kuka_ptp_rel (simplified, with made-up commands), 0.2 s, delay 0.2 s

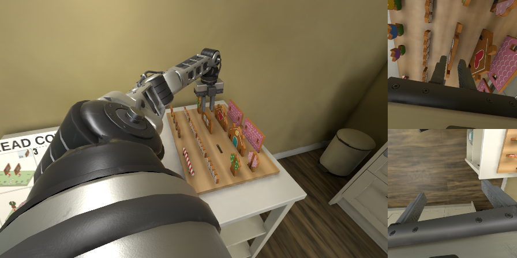R joints 115 5 -89 81 114 -97 77, 401 46 347, 0 0 -100, 0 100 0, 110. L joints 47 65 -28 49 -117 95 54, 412 630 118, 0 0 -100, 99 -17 0, 24. Torso joints 405. Base. Head 64 39. Camera 78 77 519, 34 70 -63, 90 -44 0

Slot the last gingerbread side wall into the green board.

L: PTP_REL {A1 -0.06, A2 -0.06, A3 -0.02, A4 -0.06, A5 0.00, A6 -0.11, A7 -0.01}
